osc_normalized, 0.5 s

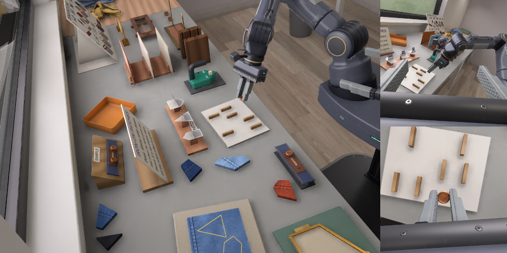R 433 -302 71, 41 5 -91, 13 -99 0, 18. L 345 53 318, 23 -97 -7, -94 -24 24, 110. Camera 1012 494 826, -31 -68 -66, -85 51 -13

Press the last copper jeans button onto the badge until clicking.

[0.109, 0.704, 0.070, -0.003, 0.000, 0.523, 0.99, 0.002, 0.001, -0.001, 0.000, 0.000, 0.000, -1.00]
